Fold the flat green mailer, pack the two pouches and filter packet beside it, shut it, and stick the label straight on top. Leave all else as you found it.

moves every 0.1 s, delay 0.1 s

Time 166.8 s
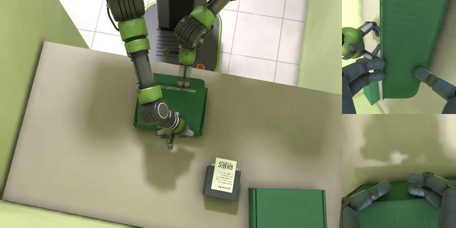C580 R504831286498598482401500512027t500478629i512521631m488523631e468743375 L512810331491573432509568572045t500534630i512472628m488471628e570758422

Rm500498499 L494512476518501497500i500496503m500496503
Rm500496498 L494512475520500497500t500499500i500491506m500492506
Rm500496499 L497508483517500498500i500496502m500498501
Rm500496499
hold
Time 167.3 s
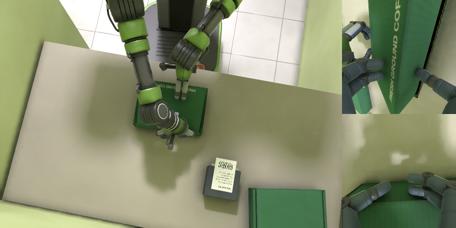C580 R504832286498598483401500512027t500478629i512521631m488522630e468743375 L511815324493586449511551585050t500534629i512467631m488467631e561758411

L500499500t500498500
Rm500497500
hold
hold
R500500503 Lt500498500
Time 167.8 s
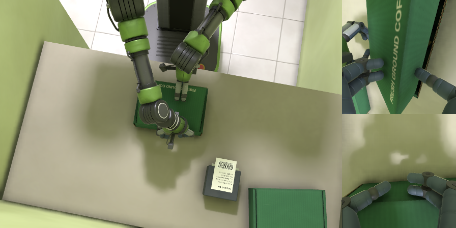C580 R504831286498598482401500512026t500478629i512521631m488521631e468743375 L511815324493587451511549586049t500534629i512468631m488468631e560758409

hold
hold
Lt500497501
hold
Rm500499499
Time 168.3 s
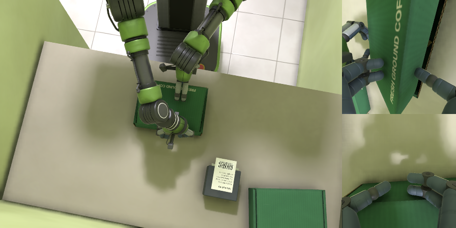C580 R504831286498598482401500512026t500478629i512521631m488520631e468743375 L511815324493587451511549586048t500533630i512468631m488468631e560758409

Lt500498500
hold
L499500499
L498504499499500500500
Rm500499500 L497509499497500500500
L497513502495500500500
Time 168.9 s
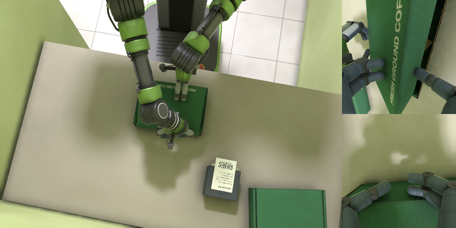C580 R504831286498598482401500512026t500478629i512521631m488521630e468743375 L510816324493587451512550586047t500532630i512468631m488468631e560758408

L499514505494500501500t500502504i500498504m500497504
L500509508494500501500t500505506i500496505m500496506
L501503512t500505506i500496505m500495506
L502499514497500501500t500504505i500498504m500498504
L502497515
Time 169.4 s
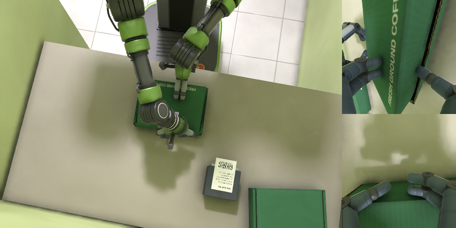C580 R504831286498598482401500512026t500478629i512521631m488521630e468743375 L510819326493583445511555583057t500537635i512463636m488463636e562758412

L503496515498500500500i500501501m500502500
L502496515t500501501m500502500
Rm500501500 L502502514500500500500t500497499i500504499m500504499
L502510512502500500500t500495498i500505499
L502517511504500500500
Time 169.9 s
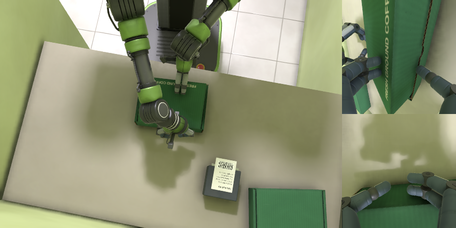C580 R504832287498598483401500513026t500478629i512521631m488521630e468743376 L511819332492583444511556582056t500536637i512463637m488464637e566758417

L502521510505500499500m500503500
L502521508t500502499i500501499m500500499
L501520506503500499500t500503499
L501518505i500500498
L500517504m500501499
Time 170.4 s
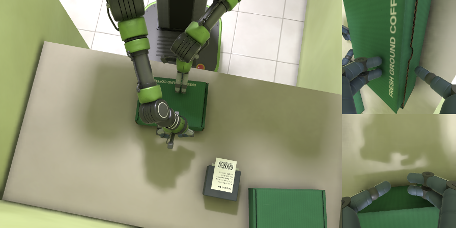C580 R504832286498598483401500513026t500478629i512521631m488521630e468743376 L511827335493585448512552585057t500537635i512463636m488463636e565758417

L500515503501500500500i500502499
L500512502
L500508501i500502500m500503499
Li500503500
Lm500504500
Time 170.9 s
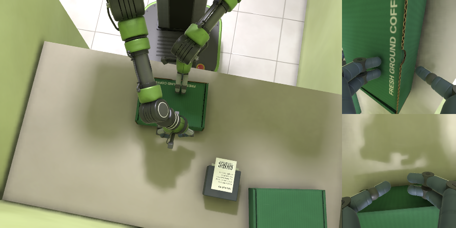C580 R504832287498598482401500513026t500478629i512521631m488521630e468743376 L511831335493585448511552585058t500537635i512462635m488462635e565758416

Li500504501
Lm500505501
hold
R500492499501500499500 L501496503499500500500t500492495i500511496m500511496
R499475495501499496500 L501481509495500501500t500488495i500503500m500503500
R493462496501498493500 L505466508490501502500i500501500
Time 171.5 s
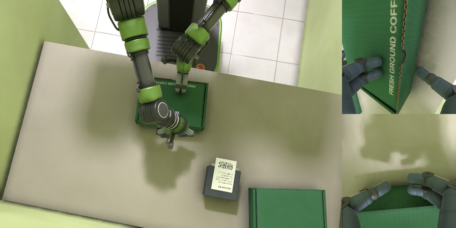C580 R504829286499599483401501513026t500478629i512521631m488521630e467743376 L511829336493584447511554584046t500531631i512468633m488468633e566758418

R483459505501498491500 L511456499487501503500t500492498
R470463518502498491500 L519457483485501503500t500499499i500499500m500499500
R457471531502498491500 L527461467484501503500t500496498i500504498m500504498
R448477540502497491500 L533465454484501502500t500497500i500502497m500502497
R444481545502497490500 L537468448484500502500i500510496m500509496
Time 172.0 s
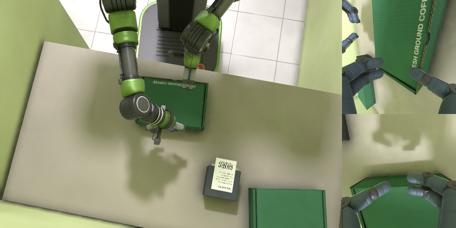C580 R492815293512598486401513510026t500478629i512521631m488521630e459750387 L519813328488572431510570571038t500523629i512468633m488468633e571757426

R442482546502497490500 L538472445484500502500i500510498m500510498
R442482547502498490500 L539478444484500503500i500510498m500510498
R450484541502498492500 L540485443483501502500m500506499
R468490528 L541494443483501502500t500496498m500503498
L541502442483501502500t500500499i500502500m500502500
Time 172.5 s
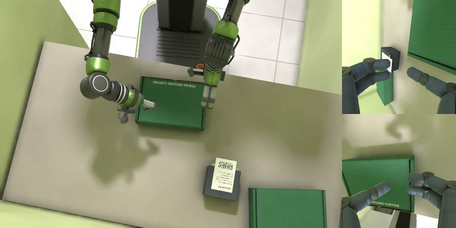C580 R471809309524596488404525507026t500478629i512521631m488521630e452755402 L535804305485555418509584554026t500521629i512479630m488478630e567758424

L542510441484500503500t500501500
L543515440484500503500t500502501
L543518440484500503500
L536516449486500502500
L524511468
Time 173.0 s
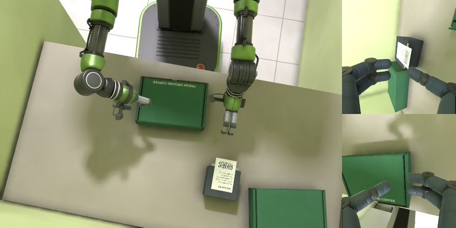C580 R470809310525596489404525507026t500478629i512521631m488521630e451755403 L552809281483535408506594534025t500522629i512480630m488480631e564758412

hold
hold
L501500500
hold
L500501499
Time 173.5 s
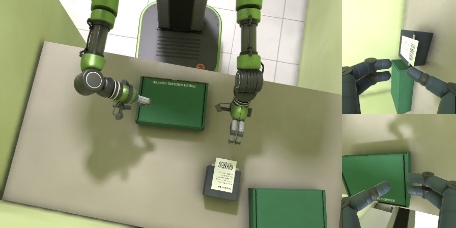C580 R470809310525596489404525507026t500478629i512521631m488521630e451755403 L555811277483531407506595531025t500522629i512480630m488480631e564758409

L498513492499500500500
L497527483498500501500
R500499501 L495537477497500501500
L495540474497500501500
L495531474
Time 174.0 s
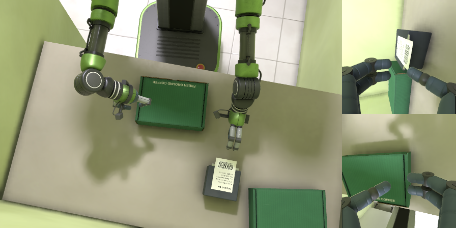C580 R470808310525596489404525507026t500478629i512521631m488521630e451755403 L554821271483529406505596528025t500522629i512480630m488480631e564757399

L495520476
L495510477
L495505478
L497502484
hold
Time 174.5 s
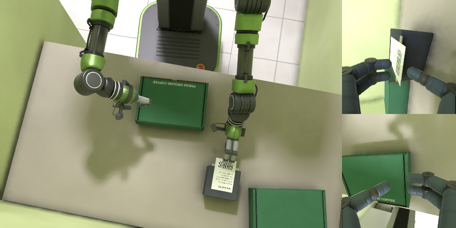C580 R470808310525596489404525507026t500478629i512521631m488521630e451755403 L553827261483528405505596527025t500522629i512480630m488480631e564753385

hold
Lt500497500i500503500m500503500
L500499501t500495500i500505500m500505500
Lt500495500m500505500
Lt500495500i500505500m500505500
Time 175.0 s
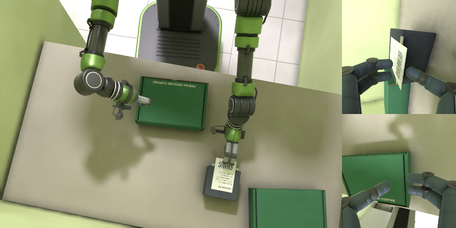C580 R470808310525596489404525507026t500478629i512521631m488521630e451755403 L552827260483528406505596528017t500518629i512484630m488483631e563752384

Lt500495500i500505500m500505500
Lt500495500i500505500m500505500
Lt500495500i500505500m500505500
Lt500495500i500505500m500505500
Lt500495500i500505500m500505500
